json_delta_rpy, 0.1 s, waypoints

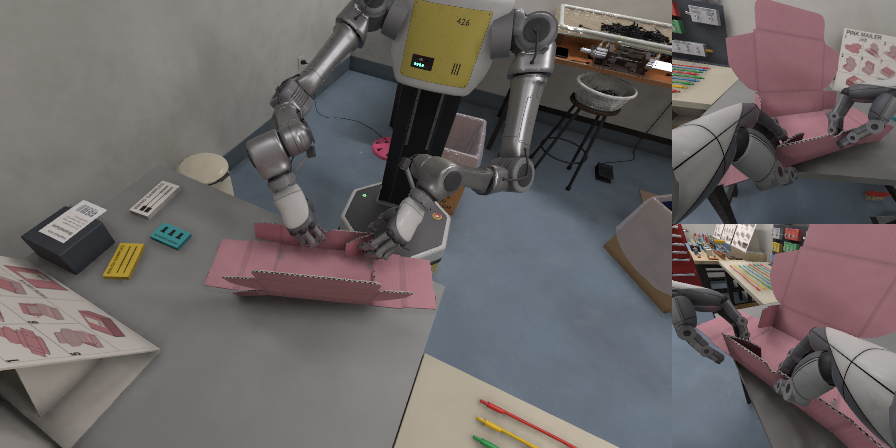R 746 -139 849, -26 34 -90, 85 52 -4, 0, tips 17 43 133, 23 58 135, 6 55 134, -11 51 130. L 710 -28 846, 12 -66 -74, -98 -18 0, 33, tips 15 -27 134, 25 -77 136, 7 -75 135, -11 -76 132. Base. Camera 1254 47 1484, -65 -19 -74, -34 94 6

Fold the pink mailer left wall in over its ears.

{"right": {"position": {"x": -1.3, "y": 1.6, "z": -7.5}, "rotation": {"roll": 0.1, "pitch": 0.3, "yaw": -0.1}, "thumb": {"thumb_x": -7.0, "thumb_y": 28.0, "thumb_z": -13.8}, "index": {"index_x": -1.7, "index_y": -18.1, "index_z": -7.8}, "middle": {"middle_x": -0.1, "middle_y": -3.1, "middle_z": -0.9}, "ring": {"ring_x": -0.1, "ring_y": -1.7, "ring_z": -0.8}}, "left": {"position": {"x": 7.4, "y": 19.7, "z": 7.2}, "rotation": {"roll": 0.0, "pitch": 0.0, "yaw": -0.1}, "grip": 0.30, "thumb": {"thumb_x": 0.4, "thumb_y": 0.0, "thumb_z": 0.1}, "index": {"index_x": -0.7, "index_y": 1.5, "index_z": -0.8}, "middle": {"middle_x": 0.0, "middle_y": -0.2, "middle_z": 0.1}}, "base": {"forward": -0.7, "left": -0.1, "turn_left": 0.0}}
